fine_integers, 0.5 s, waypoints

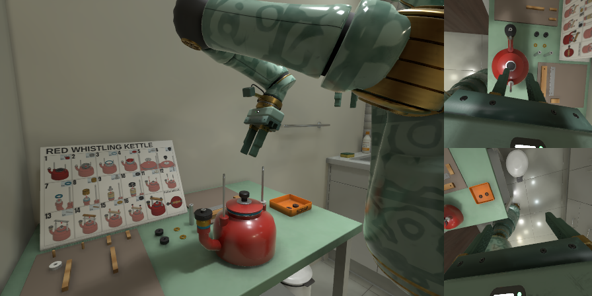R 381 -297 410, 3 1 -100, -1 -100 -1, 110. L 375 212 263, 7 43 -90, 99 -17 0, 36. Base. Camera -42 570 345, 83 -54 -13, -54 -84 0
38082,-29739,41026,-31350,113,-419,11000,37507,21188,26338,-21461,-18070,-4891,3563,0,0,0

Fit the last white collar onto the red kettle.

38101,-29685,41036,-31360,113,-420,11000,42930,37713,23802,-23862,-15492,-5471,3563,-2,-1,0
